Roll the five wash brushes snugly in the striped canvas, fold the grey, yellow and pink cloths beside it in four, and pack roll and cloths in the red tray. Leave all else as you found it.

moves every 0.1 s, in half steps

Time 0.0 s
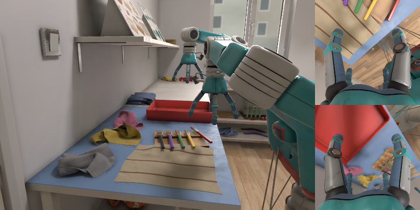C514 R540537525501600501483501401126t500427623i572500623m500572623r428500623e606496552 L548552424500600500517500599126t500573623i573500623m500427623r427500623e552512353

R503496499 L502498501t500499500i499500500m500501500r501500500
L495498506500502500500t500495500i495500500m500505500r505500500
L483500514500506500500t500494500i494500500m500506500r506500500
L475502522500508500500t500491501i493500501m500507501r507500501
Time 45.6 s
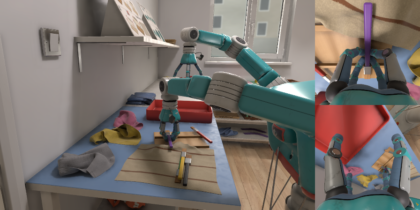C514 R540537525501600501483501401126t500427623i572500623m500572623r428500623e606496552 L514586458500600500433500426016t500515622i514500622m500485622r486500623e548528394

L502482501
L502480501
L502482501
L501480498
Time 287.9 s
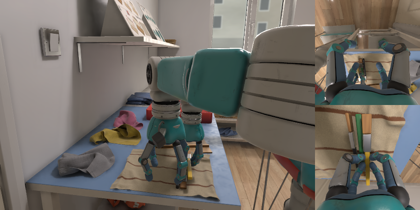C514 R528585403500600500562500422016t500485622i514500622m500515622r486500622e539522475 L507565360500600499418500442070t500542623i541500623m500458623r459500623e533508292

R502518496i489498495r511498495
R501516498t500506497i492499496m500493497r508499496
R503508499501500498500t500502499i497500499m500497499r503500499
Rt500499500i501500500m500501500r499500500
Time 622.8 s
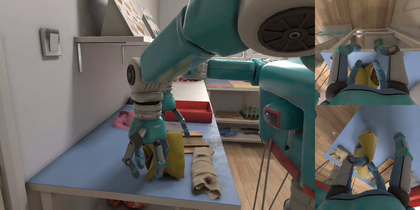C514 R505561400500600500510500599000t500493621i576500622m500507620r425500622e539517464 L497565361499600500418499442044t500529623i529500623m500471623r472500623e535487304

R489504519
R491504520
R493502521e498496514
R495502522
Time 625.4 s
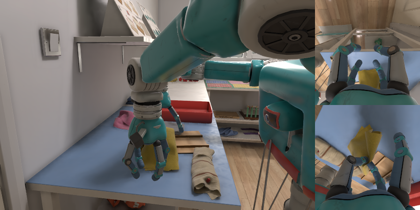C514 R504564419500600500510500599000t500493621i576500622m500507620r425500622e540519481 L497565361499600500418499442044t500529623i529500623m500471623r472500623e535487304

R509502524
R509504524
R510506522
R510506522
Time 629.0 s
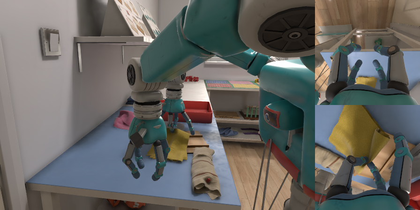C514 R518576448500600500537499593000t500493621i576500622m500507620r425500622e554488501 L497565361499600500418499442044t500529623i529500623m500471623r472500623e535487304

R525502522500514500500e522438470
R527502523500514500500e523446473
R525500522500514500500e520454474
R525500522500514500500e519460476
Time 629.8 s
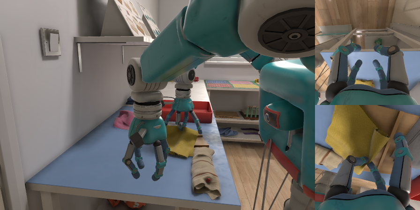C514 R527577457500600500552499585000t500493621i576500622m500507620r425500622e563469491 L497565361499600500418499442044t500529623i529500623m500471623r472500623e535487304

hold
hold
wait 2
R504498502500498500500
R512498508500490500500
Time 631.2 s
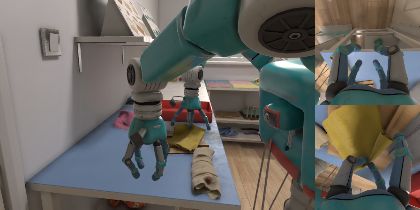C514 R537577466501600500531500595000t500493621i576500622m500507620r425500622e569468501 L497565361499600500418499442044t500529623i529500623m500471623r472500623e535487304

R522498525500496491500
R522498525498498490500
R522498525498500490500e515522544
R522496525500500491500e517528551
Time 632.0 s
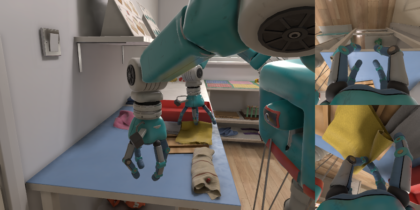C514 R545577478513599498529498596000t500493621i576500622m500507620r425500622e577477519 L497565361499600500418499442044t500529623i529500623m500471623r472500623e535487304

R517500530e525528537
R516500529500500496500e525528537
R516500529500498496500e524530535
R514502528e527530534
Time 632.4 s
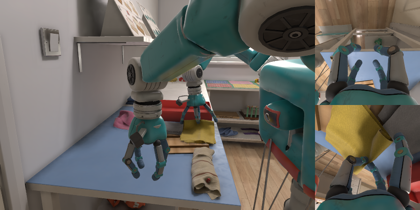C514 R549578484517598497528498596000t500493621i576500622m500507620r425500622e582484527 L497565361499600500418499442044t500529623i529500623m500471623r472500623e535487304

R513504530501500498500e527532532
R513504530e527528527
R513506530500498500500e528524526
R511506529e526518520
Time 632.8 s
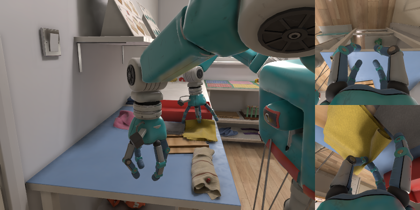C514 R551580490518598497527498596000t500493621i576500622m500507620r425500622e588490533 L497565361499600500418499442044t500529623i529500623m500471623r472500623e535487304

R511508529e528520521
R511508529501500503500e529522519
R509508528e528516517
R508502517e517508510
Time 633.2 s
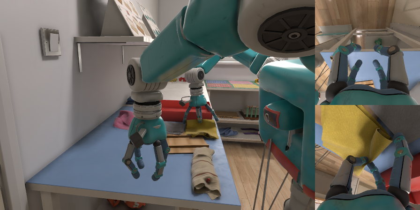C514 R553582496517599497527498596000t500493621i576500622m500507620r425500622e594494537 L497565361499600500418499442044t500529623i529500623m500471623r472500623e535487304

hold
hold
hold
R500502504500500504500
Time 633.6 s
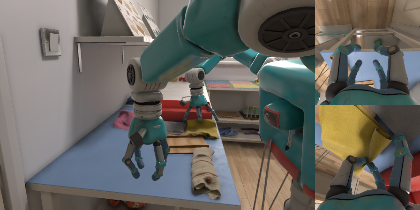C514 R553582497517599498527498596000t500493621i576500622m500507620r425500622e595494538 L497565361499600500418499442044t500529623i529500623m500471623r472500623e535487304

R501508512499498506500
R502510514501498507500
R501508513501500507500
R501506513501500507500
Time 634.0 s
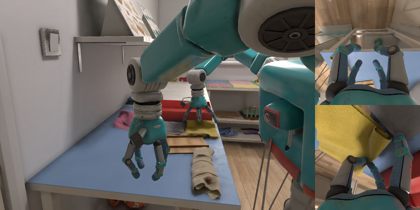C514 R553584500512599498526499596000t500493621i576500622m500507620r425500622e598495539 L497565361499600500418499442044t500529623i529500623m500471623r472500623e535487304

R502508516501498507500
R502508514501498507500
R501508512501500507500e517516510
R501504507500500504500t500511492i505500498m500483488r495500497e512512508
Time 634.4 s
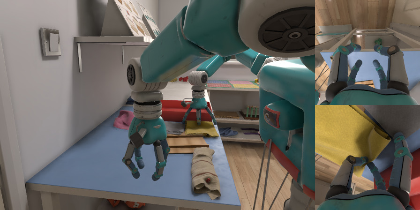C514 R553586502507600499526499597000t500493621i576500622m500507620r425500622e601497541 L497565361499600500418499442044t500529623i529500623m500471623r472500623e535487304

Rt500500499i512500494m500497498r487500493
R500496500t500491502i515500491m500509503r484500490
Rt500490502m500511503r486500491
Rt500490503m500512504r489500492
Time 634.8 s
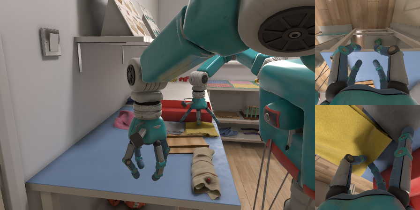C514 R553587503506600499525500597011t500487622i589500615m500511622r411500614e602498541 L497565361499600500418499442044t500529623i529500623m500471623r472500623e535487304

Rt500496501i504500497m500506502
hold
Rt500498500m500503500
Ri503500497
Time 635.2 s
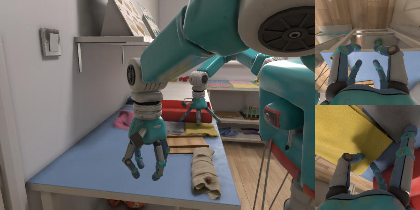C514 R553587503506600499525500597022t500483623i592500613m500518623r404500609e602498541 L497565361499600500418499442044t500529623i529500623m500471623r472500623e535487304

Ri503500497
Rt500499500i503500497
Rt500497500i505500496m500502500
hold
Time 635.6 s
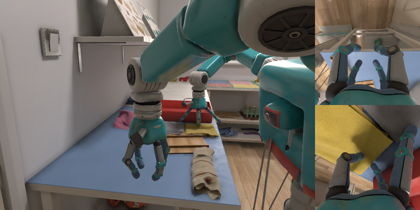C514 R553587503506600499525500597027t500480623i592500613m500520623r404500609e602498541 L497565361499600500418499442044t500529623i529500623m500471623r472500623e535487304

Rt500498500
hold
hold
hold
R502496501
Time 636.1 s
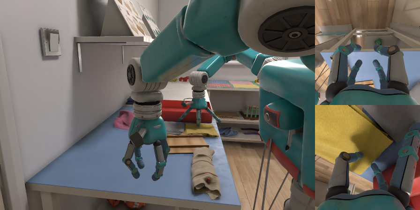C514 R553587503506600499525500597030t500478623i596500609m500521623r404500609e602498541 L497565361499600500418499442044t500529623i529500623m500471623r472500623e535487304

R502490501
R500484500
R500480500
R500480500
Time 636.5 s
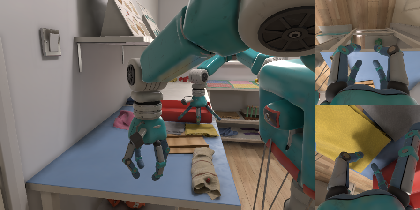C514 R553584503506600499525500597030t500478623i596500609m500521623r404500609e603497541 L497565361499600500418499442044t500529623i529500623m500471623r472500623e535487304

R500480500
R500482500
R500488500
hold
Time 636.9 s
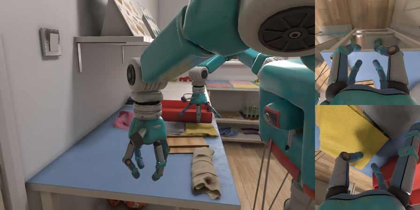C514 R552581503506600499525500597030t500478623i596500609m500521623r404500609e604497541 L497565361499600500418499442044t500529623i529500623m500471623r472500623e535487304

hold
hold
R485488495
R468478492500498500500t500501500
R458478492500492500500m500499500
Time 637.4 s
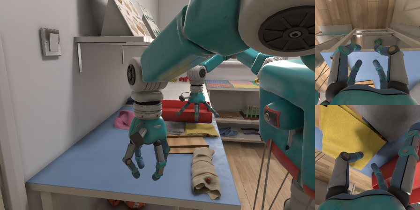C514 R549579502506600499525500597030t500478623i596500609m500521623r404500609e601496540 L497565361499600500418499442044t500529623i529500623m500471623r472500623e535487304

R455484493500484500500
R455490493499474502500t500501500
R453492492499468502500m500498499
R454492495499464502500m500499500
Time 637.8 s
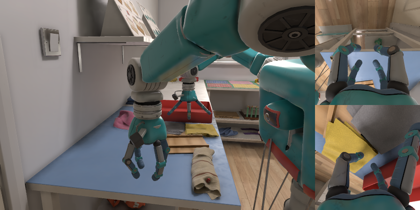C514 R539577501506600499508500600028t500480623i596500609m500520623r404500609e592495537 L497565361499600500418499442044t500529623i529500623m500471623r472500623e535487304

R454492495499462502500t500501499m500498499e460494482
R454494495499464502500t500501500m500499500e461494480
R452496494499464502500
R452498494499462502500t500504499m500495498
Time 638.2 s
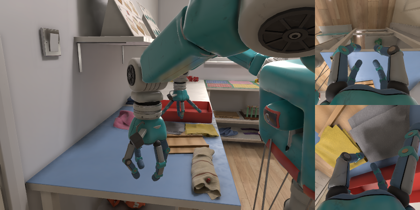C514 R529577500505600500481501598025t500481623i596500609m500519623r404500609e584494533 L497565361499600500418499442044t500529623i529500623m500471623r472500623e535487304

R454498495499462502500t500500501m500501500
R454498495499462502500t500503499m500495499
R454498495499464502500t500499500m500501501
R453498497499464502500
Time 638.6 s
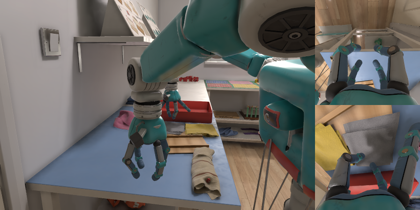C514 R518577498505600500454502589020t500483623i596500609m500516622r404500609e576496530 L497565361499600500418499442044t500529623i529500623m500471623r472500623e535487304

R453500497498462504500t500499500
R453500497500462504500t500500501
R454500495501464503500t500499500
R454502495499464502500t500503499m500494498e465510476
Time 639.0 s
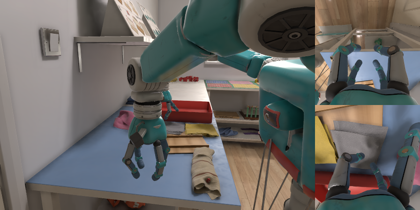C514 R508577498503600501432501573023t500482623i596500609m500518623r404500609e569499525 L497565361499600500418499442044t500529623i529500623m500471623r472500623e535487304

R453502497499464502500t500501500m500501500
R454502499499462502500t500505498m500494497
R455504498499462502500t500501501m500501501
R453504497499462502500t500503499m500495498
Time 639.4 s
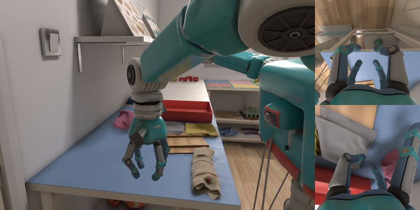C514 R497579497502600500414501552016t500485622i596500609m500514621r404500609e562502520 L497565361499600500418499442044t500529623i529500623m500471623r472500623e535487304

R455504498499464502500t500499501m500502502
R454504499499464502500t500504498m500495498
R453504501501464503500t500498501m500503502
R453506501501470503500t500503499m500497498
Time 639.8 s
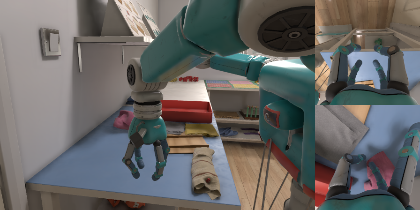C514 R487580497501600500404501527013t500487622i596500609m500513621r404500609e555508514 L497565361499600500418499442044t500529623i529500623m500471623r472500623e535487304

R453508501499478502500t500497501m500503501
R455510504t500502499m500496498
R461512504t500506497i497500502m500491496r503500502
R477506503t500511494i495500504m500484491r505500504
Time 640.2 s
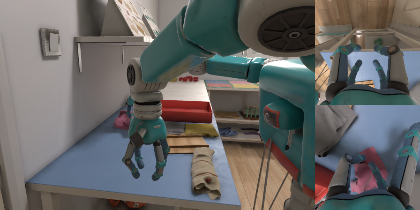C514 R477583497501600500401501517010t500487621i595500609m500511621r405500609e548515505 L497565361499600500418499442044t500529623i529500623m500471623r472500623e535487304

R493500501t500511494i493500506m500485491r505500504
Rt500494504i502500498m500509505r497500498
Rt500492505i508500493
R500498500t500491504i508500493m500513506
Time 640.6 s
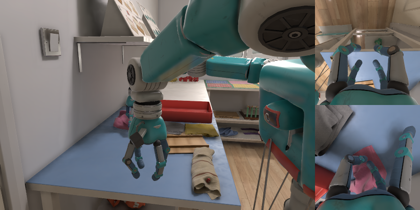C514 R476583497500600500402500517007t500489622i591500613m500509621r406500610e547516504 L497565361499600500418499442044t500529623i529500623m500471623r472500623e535487304

R499504502
R499512502t500496500i503500497m500505501
R498516504t500497500i503500497m500504500
R498516504t500496500m500504500
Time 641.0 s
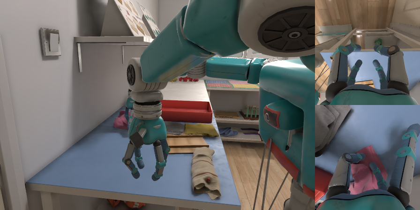C514 R476586498500600500401500517021t500483623i594500611m500517623r404500609e547518503 L497565361499600500418499442044t500529623i529500623m500471623r472500623e535487304

R498516504i502500498
R499516502501498503500
R500514500
R500510500500500500500i502500498
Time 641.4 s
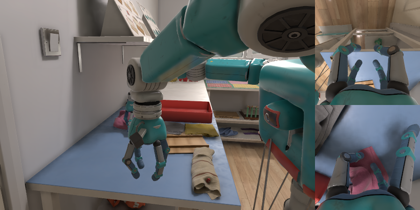C514 R475590498499600500401499516027t500480623i593500611m500520623r404500609e547520503 L497565361499600500418499442044t500529623i529500623m500471623r472500623e535487304

R500506500
R501504498i502500498
R500502485i502500498e497496492
R500502470i504500496e496492489
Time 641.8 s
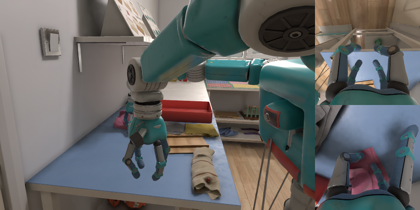C514 R475591497500600500401500517026t500481622i592500612m500519623r404500609e546521501 L497565361499600500418499442044t500529623i529500623m500471623r472500623e535487304

R498502460t500499501m500501501
R498502460
R498502460
R500502461t500498502m500502501
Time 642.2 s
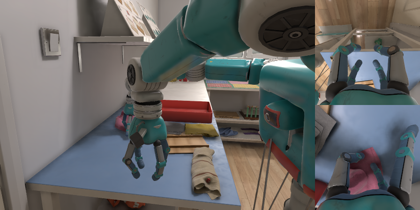C514 R474591489500600500401500517025t500481623i592500612m500519623r404500609e545520498 L497565361499600500418499442044t500529623i529500623m500471623r472500623e535487304

R500502461
R500502461t500497502
R500504461t500496501
R500504461
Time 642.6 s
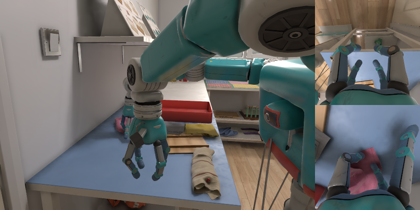C514 R474591482500600500401500517026t500481623i592500612m500520623r404500609e544520495 L497565361499600500418499442044t500529623i529500623m500471623r472500623e535487304

R501504459t500496501
R501504459t500496501
R501504459m500502500
R501504459
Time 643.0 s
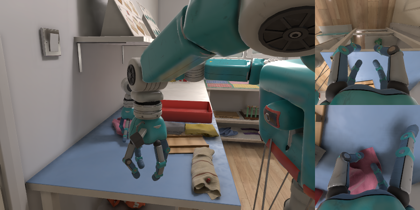C514 R474591474500600500401500517027t500480623i592500612m500520623r404500609e542520492 L497565361499600500418499442044t500529623i529500623m500471623r472500623e535487304

R500504461e494494475
R500502461e492496474
R502502461
R502502461t500501500m500497499
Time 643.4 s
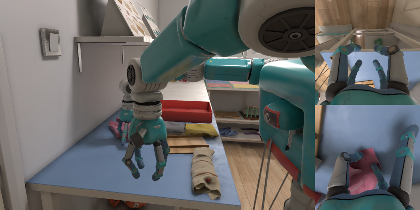C514 R473591466500600500401500517029t500479623i592500612m500521623r404500609e541519487 L497565361499600500418499442044t500529623i529500623m500471623r472500623e535487304

R503502460t500506498i502500498m500491497r502500502
R502502461t500509496i499500501m500486494r505500504
R502502477i496500503m500489495
Rt500502499i496500503m500495498r505500504
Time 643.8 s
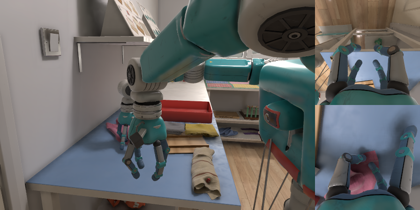C514 R474591459500600500401500517010t500487620i590500614m500510619r408500612e540520483 L497565361499600500418499442044t500529623i529500623m500471623r472500623e535487304

Rt500499502m500502502r505500504
Rt500497502i498500501m500505503r505500504
Rt500497502i499500500m500505503
Rt500497502i501500499r499500499
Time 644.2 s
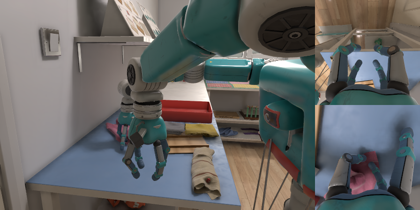C514 R474591459500600500401500517013t500487620i587500616m500513621r412500616e540519483 L497565361499600500418499442044t500529623i529500623m500471623r472500623e535487304

Ri501500499r496500497
Rt500497502i503500498m500503501
Ri503500498
Ri504500497r497500498
Rm500502501
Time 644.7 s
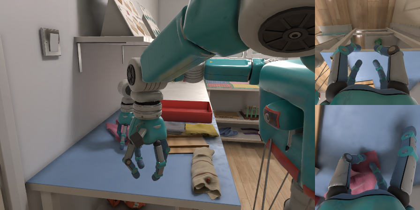C514 R474591459500600500401500517016t500486621i590500613m500515621r408500612e540519483 L497565361499600500418499442044t500529623i529500623m500471623r472500623e535487304

R503500499i503500498r498500498
R502500486
R500500470498498499500i502500498r497500498
R500500456
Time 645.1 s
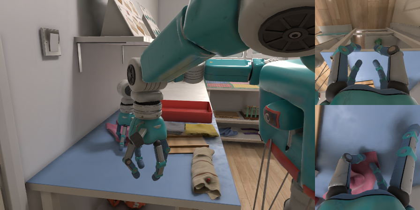C514 R473591455500600500401500516017t500486622i593500612m500516622r407500612e540520482 L497565361499600500418499442044t500529623i529500623m500471623r472500623e535487304

R500500456500498500500i502500498
R501500454500496500500
R502500455t500498501
R502500457500498500500
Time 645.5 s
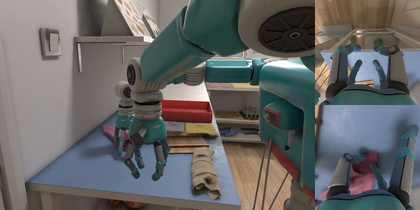C514 R473591446500600500401500514017t500485622i592500612m500516622r405500610e539521475 L497565361499600500418499442044t500529623i529500623m500471623r472500623e535487304

R502500457500496500500
R502500455
R504500456500496500500
R504500456
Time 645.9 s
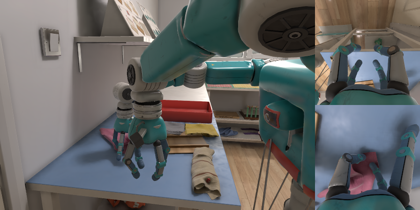C514 R474591437500600500401500512017t500485622i593500612m500516622r405500610e538522468 L497565361499600500418499442044t500529623i529500623m500471623r472500623e535487304

R507500455
R509500456500496500500
R509500456
R509500456499496502500e502496470
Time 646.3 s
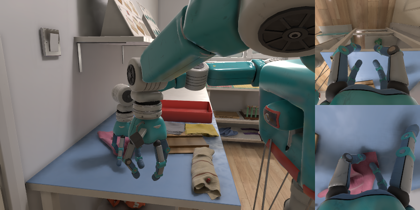C514 R475591428500600500400500510017t500485622i593500612m500516622r405500610e539524461 L497565361499600500418499442044t500529623i529500623m500471623r472500623e535487304

R511500457
R512500457500496500500
R513500456m500501501
R512500457500496500500
